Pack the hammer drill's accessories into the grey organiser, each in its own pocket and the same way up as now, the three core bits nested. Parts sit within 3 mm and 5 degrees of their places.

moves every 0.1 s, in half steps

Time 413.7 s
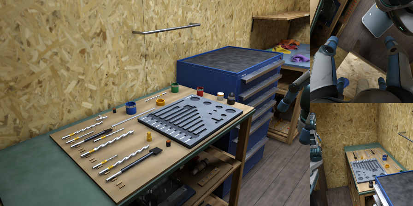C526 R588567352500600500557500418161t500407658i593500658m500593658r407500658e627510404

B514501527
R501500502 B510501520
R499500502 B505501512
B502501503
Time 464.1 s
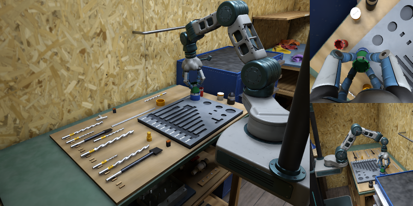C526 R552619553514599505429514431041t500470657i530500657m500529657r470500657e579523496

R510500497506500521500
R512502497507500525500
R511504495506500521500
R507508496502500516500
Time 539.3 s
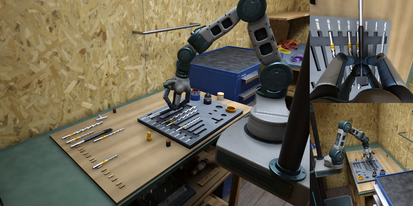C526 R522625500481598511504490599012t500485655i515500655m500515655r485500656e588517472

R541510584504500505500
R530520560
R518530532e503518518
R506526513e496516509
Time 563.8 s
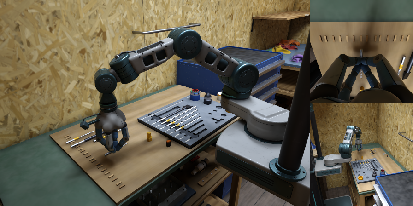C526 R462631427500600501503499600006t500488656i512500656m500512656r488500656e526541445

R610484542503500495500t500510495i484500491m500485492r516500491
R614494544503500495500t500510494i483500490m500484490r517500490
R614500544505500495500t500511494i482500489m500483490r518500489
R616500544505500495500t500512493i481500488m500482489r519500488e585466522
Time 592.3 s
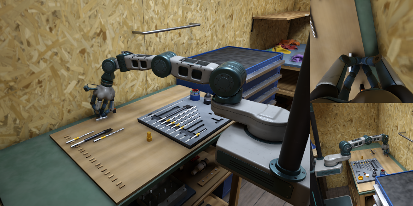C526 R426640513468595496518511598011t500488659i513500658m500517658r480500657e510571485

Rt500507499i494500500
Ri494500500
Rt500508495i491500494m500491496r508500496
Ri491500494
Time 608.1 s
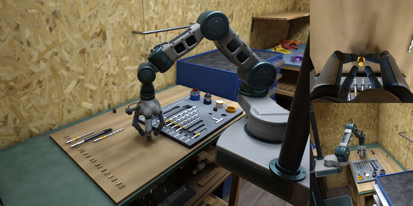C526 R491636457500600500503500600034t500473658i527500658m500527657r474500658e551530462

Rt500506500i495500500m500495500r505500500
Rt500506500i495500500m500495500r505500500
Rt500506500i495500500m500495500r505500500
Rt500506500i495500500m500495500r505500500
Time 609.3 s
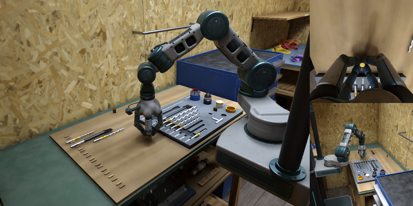C526 R491636457500600500502500600010t500487658i517500658m500516658r487500657e551530462

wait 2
Rm501483491
hold
R500492500
R502476501
R514462506e530484504
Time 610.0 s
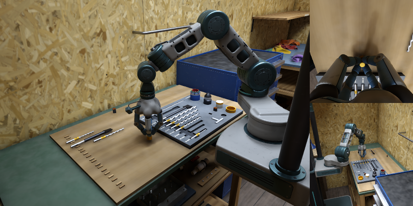C526 R491635457500600500502500600010t500487658i517500658m500516658r487500657e552529462

R535454515502500501500e551474504
R565458529504500501500t500511494i481500490m501482490r514500492e573468506
R591472541506500500500t500512494i479500489m501480489r516500491
R607486549506500500500t500514493i477500487m501478488r518500490
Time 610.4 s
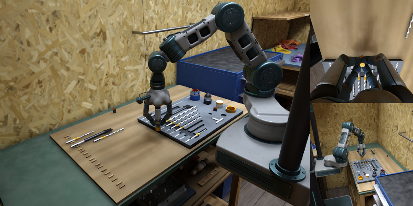C526 R504626463499600503502497600010t500487657i516500658m500516658r487500657e566523463

R614494551509500502500m501477487r519500489
R617498552509500502500m502477487
R617500552509500502500i476500486m502477487
R617500554511500501500m502478487
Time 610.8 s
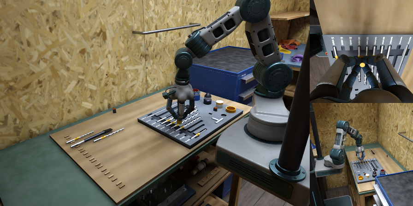C526 R525626473497600508503492600010t500488658i516500658m500516658r488500657e587516464

R617500552510500499500m502477487
R616498550510500499500m502477487r518501489
R615498553511502501500m502477487
R617500552511502501500m502477487r518501489
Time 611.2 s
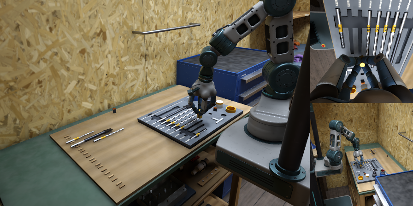C526 R553625485495599516503484599010t500488658i516500658m500516658r488500657e607512461

R617500552509500502500i476501486m502477487r518501489e583496462
R607502547508500500500t501514492i476501486m502477487r518501489e569502451
R594502540506500500500t501514492i476501486m502477487r518501489e550502457
R570508534504500501500i476501486m502477487r518501489e529504471
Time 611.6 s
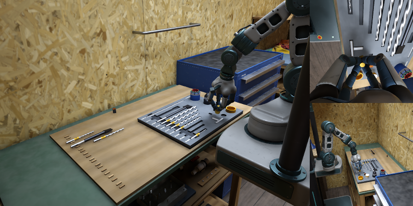C526 R576626495494597522503478598010t500488657i516500658m500516658r488500657e622512453

R546518524t501514493i476501486m503477487r518501489e509504489
R526518509t501513493i476501486m503477487r518501489
R509510504t501513493i476501486m503477487r518501489
Rt501514493i476501486m503477487r518501489
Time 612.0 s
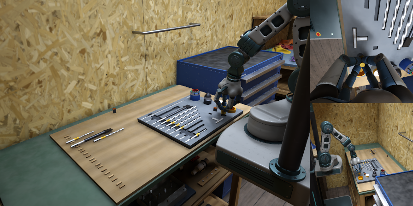C526 R582629498494597523503477597010t500488657i516500658m500516658r488500657e623512452

R500500500502500499500t501514493i476501486m503477487r518501489
Rt501514493i476501486m503477487r518501489
Rt501514493i476501486m503477487r518501490
Rt501514493i476501486m503477487r518501490
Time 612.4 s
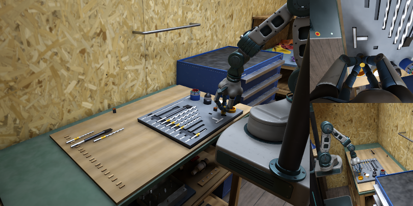C526 R582629498494597524503477597010t500488658i516500658m500516658r488500657e622512452

R501504498t501514493i476501486m503477487r518501490
R505512495t501514493i476501486m503477487r518501490
R503514495t501514493i476501486m503477487r518501490
R501512498t501514493i476501486m503477487r518501490
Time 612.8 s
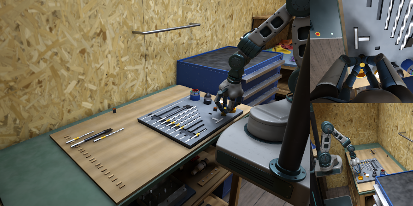C526 R583631498494597524503477597010t500488658i516500658m500516658r488500657e621513453

R501506498496500499500t501513492i476501485m503477486r518501489
R501502498489500497500t501513492i476501485m504477486r517501489
R499502504479500493500t501513492i476501486m504477487r517501489
R496502509473500493500t501513493i476501487m504477487r517501490
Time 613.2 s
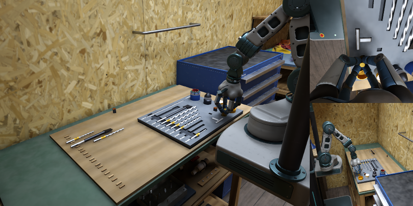C526 R583632497496598518503482598010t500488657i516500658m500516657r488500657e620513456

R497502511473500493500t501513493i476501486m504477487r517501490
R498504509478500496500t501513493i476501486m504477487r517501490
R498506507487500498500t501513493i476501486m504477487r517501490
R499504504t501513493i476501486m504477487r517501490
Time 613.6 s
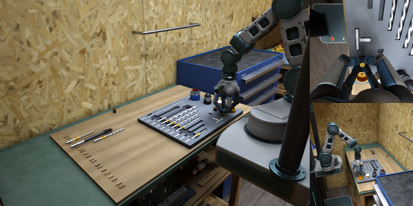C526 R582633499500600500502500600010t500488657i516500658m500516658r488500657e616515463

Rt501513493i476501486m504477487r517501490
Rt501513493i476501486m504477487r517501490
Rt501513493i476501486m504477487r517501490
R500500500t501513494i476501486m504477487r517501491
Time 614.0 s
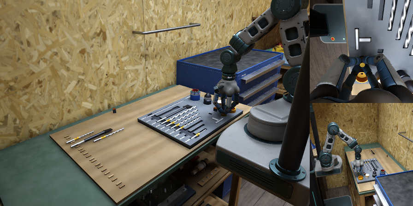C526 R582633499500600500502500600010t500488657i516500658m500516658r488500657e616515463

Rt501513494i476501486m504477487r516501491
R500502500t501507497i487501494m502488494r509501496
Rt500500499i501500500m500500499r500500499
Rt500498500i502500500m500502500r498500500
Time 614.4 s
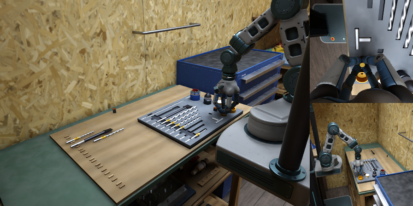C526 R582633499500600500502500600010t500487658i517500658m500516658r487500657e616515463

Rt500496500i504500500m500504500r496500500
Rt500490500i508500500m500508500r491500500
Rt500490499i508500499m500508499r491500500
Rt500494499i503500499m500504499
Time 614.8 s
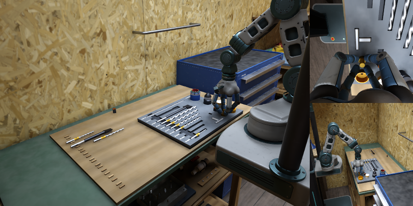C526 R582633499500600500502500600029t500477657i525500658m500525657r478500657e616515464

Rt500498500m500500499r497500500
R500490500m500499500
R500472500i499500500
R482464503
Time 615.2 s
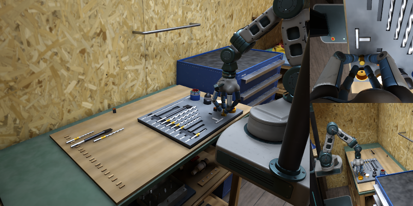C526 R582630499500600500502500600029t500476657i524500657m500524657r477500657e617514462

R455468509500496500500
R421480516500492500500e464510519
R394490522501488502500e443520533
R380498524502484501500
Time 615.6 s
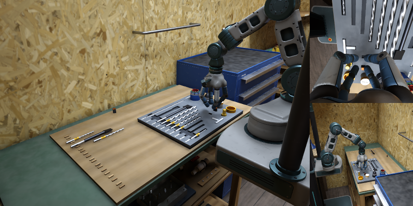C526 R564626503499600501496499600029t500476657i524500657m500524657r477500657e611516465

R374500525503482503500m500499500
R374500525503480503500
R376500523503478503500
R374500523503478503500
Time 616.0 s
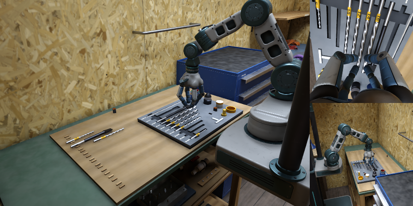C526 R538626508498600502481498598028t500476657i524500657m500523657r477500657e593521475

R374500525504476505500
R374500525504476505500
R376500525505476505500e415544528
R374500525505476505500
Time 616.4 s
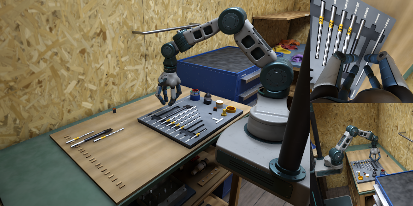C526 R511626514495600503464495593028t500476657i524500657m500523657r477500657e575529482

R376500525505474505500
R374502525505474503500
R374502525505476503500
R374500525505478505500
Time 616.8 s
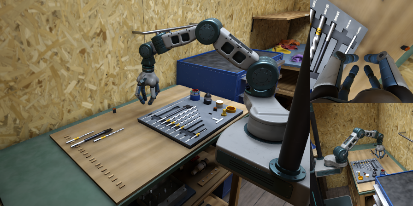C526 R484626519493600505448492585028t500476657i524500657m500523657r477500657e554539487

R374500525505478505500
R374500525505480505500
R376500525505482503500
R384502525505484503500
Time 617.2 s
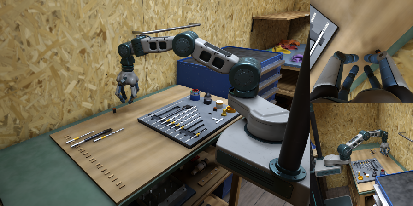C526 R461626524491599506437490577028t500476657i524500657m500523657r477500657e532551490

R396506521505488503500e397578490
R422514518505492503500e421576485
R451524512503494503500
R476522509503498503500
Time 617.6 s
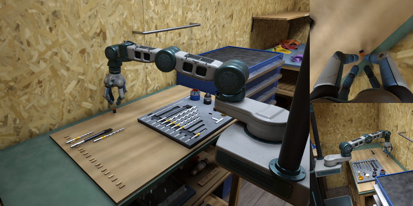C526 R444630527489599506432488572028t500476657i524500657m500523657r477500657e514566488

hold
hold
R500500500
hold
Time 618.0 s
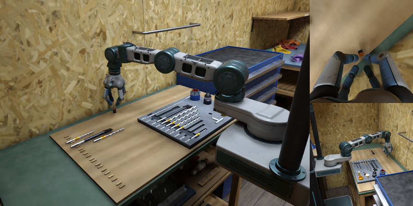C526 R443630527489599507432487572028t500476657i524500657m500523657r477500657e513567487

hold
R501500496498512501500
R500502492496524501500
R499504490496532501500
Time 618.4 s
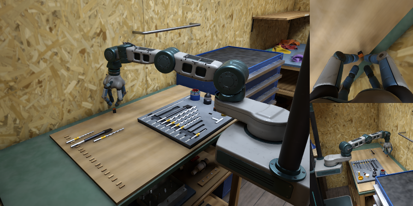C526 R443631526489599507441488580028t500476657i524500657m500523657r477500657e513567487

R499508488496534501500
R501512489496536501500
R500516492496534501500e501512498
R499522496497528503500
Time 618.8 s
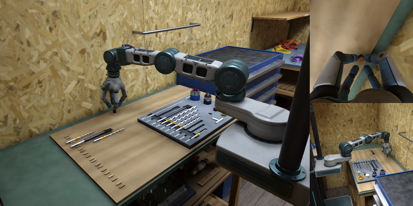C526 R443633524490599507461489591028t500476657i524500657m500523657r477500657e513567486

R498528499496520501500
R498528501498510501500
R496522499
R498512501
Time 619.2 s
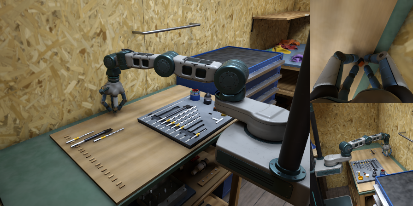C526 R443639524490599507469491595028t500476657i524500657m500523657r477500657e513570486

hold
hold
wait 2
Rt500505500i495500500m500496500r504500500
hold
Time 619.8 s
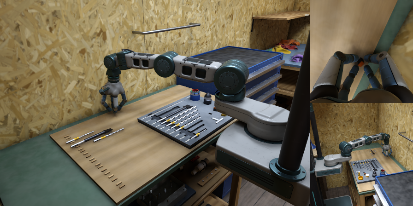C526 R442639524490599507469490595028t500476657i524500657m500523657r477500657e513571486

Rt500505500i495500500m500496500r504500500
Rt500505500i495500500m500496500r504500500
Rt500505500i495500500m500496500r504500500
Rt500505500i495500500m500496500r504500500
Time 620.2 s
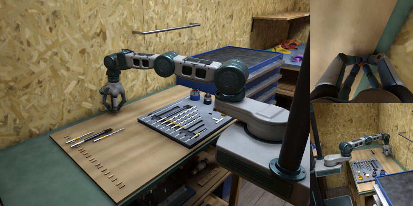C526 R442639524490599507469490595015t500484658i517500657m500518657r482500657e513571486

Rt500505500i495500500m500496500r505500500
Ri500500499m500496500r499500500
Rt500500499i500500499m500496500
Rt500502499i497500499m500499500r502500499
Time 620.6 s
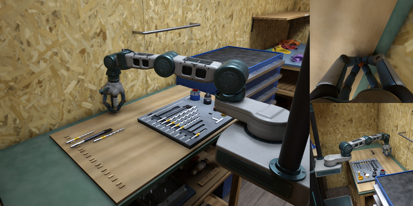C526 R442639524490599507469490595009t500487658i516500658m500514658r482500658e513571486

Rt500506497i490500496m500493496r510500496
Rt500511495i484500493m500487493r516500493
Rt500513493i480500489m500482489r520500490
hold
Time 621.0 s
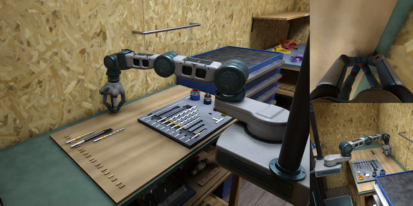C526 R442639524490599507469490595006t500488657i514500658m500513657r484500657e513571486

hold
hold
R505500496
R514496492
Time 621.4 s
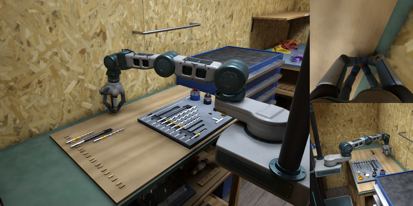C526 R443639524490599507469490595006t500488657i514500658m500513657r484500657e513570486

R527494484
R536496479
R537500477
R531502479
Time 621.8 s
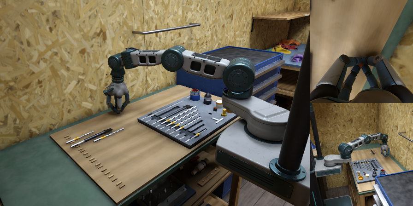C526 R449638520490599507469490595006t500488657i514500658m500513657r485500657e521564487

R523504485
R510502493
hold
hold
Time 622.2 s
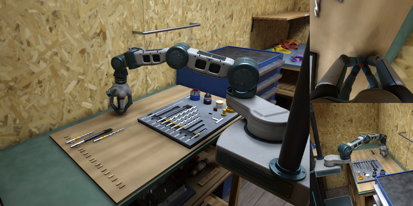C526 R452639518490599507469490595006t500488657i514500658m500513657r485500657e525562487

hold
Rt500509496i486500493m500487493r515500493
Rt500503499i495500498m500496498r505500498
Rt500499500i501500500m500501500r499500500
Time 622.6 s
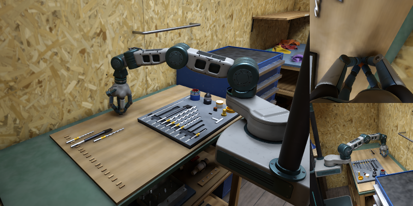C526 R452639518490599507469490595006t500488658i514500658m500513657r484500658e524562487

Rt500497500i503500500m500503500r497500500
Rt500495499i505500499m500505499r495500499
Rt500489499i509500499m500510500r491500499
Rt500491500i507500500m500508501r494500500
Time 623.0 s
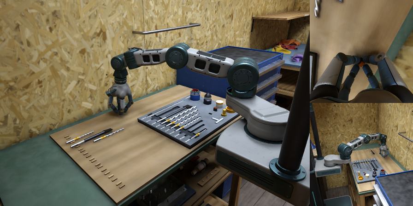C526 R452639518490599507469490595022t500480657i521500657m500520657r477500657e524562487

Rm500505501r497500500
R500498500
R500486500
R501472502499500498500e499494498
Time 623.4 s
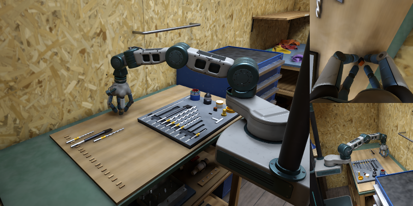C526 R452638518490599507469491595028t500476657i524500658m500523657r476500657e524562487

R502458506496500493500e486494502
R503454512492500488500e471498506
R503468518492500486500e462510507
R507494519492500488500
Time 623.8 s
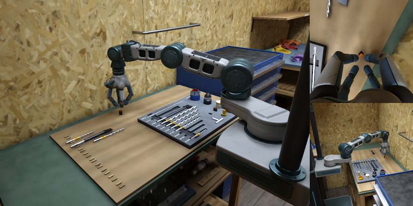C526 R453630521498600502468498595028t500476657i524500658m500523657r476500657e520562488

R506504513
hold
R502500499499500498500
R500500500
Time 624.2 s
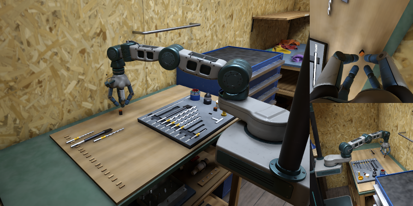C526 R454630522500600500468500595028t500476657i524500658m500523657r476500657e518564489

hold
hold
R495510489500494500500
R488522479500486500500
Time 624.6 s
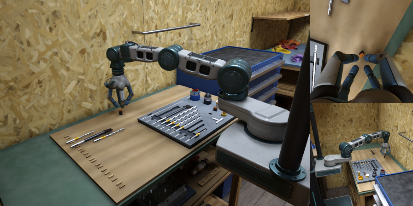C526 R453631520500600500465500594028t500476657i524500658m500523657r476500657e517564488

R488530480500488500500
R493532491501494502500
R499530498500496500500
R500524500500498500500
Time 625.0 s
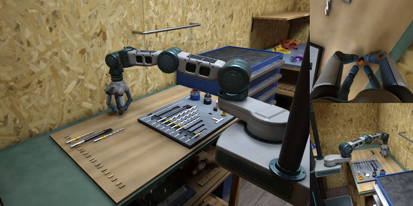C526 R452638518500600500461500592028t500476657i524500658m500523657r476500657e516567487

R499512498
hold
hold
hold
hold
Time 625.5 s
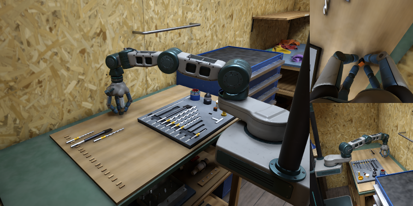C526 R452639518500600500461500592028t500476657i524500658m500523657r476500657e516567487

Rt500505500i495500500m500495500r505500500
hold
Rt500505500i494500500m500495500r505500500
Rt500505500i494500500m500495500r505500500
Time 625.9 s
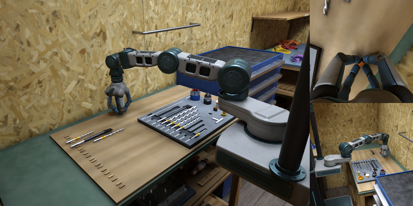C526 R452639518500600500461500592018t500481657i519500658m500518657r481500657e516567487

Rt500505500i494500500m500495500r505500500
Rt500505500i494500500m500495500r505500500
Rt500505500i499500500m500495500r501500500
Rt500505500m500495500
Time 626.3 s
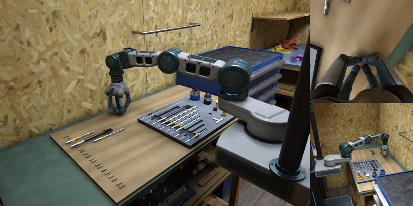C526 R451639518500600500461500592009t500486658i516500659m500514658r483500658e516567487

Rt500502499i493500497m500496498r506500498
Rt500506496i485500493m500489494r513500494
Rt500510493i479500489m500483489r519500490
Rt500511493i479500488m500482489r520500489
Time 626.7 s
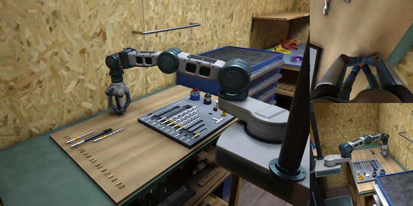C526 R452639518500600500461500592006t500488657i514500658m500513657r484500658e516567487

Ri480500489
hold
hold
Rt500510495
R500492500
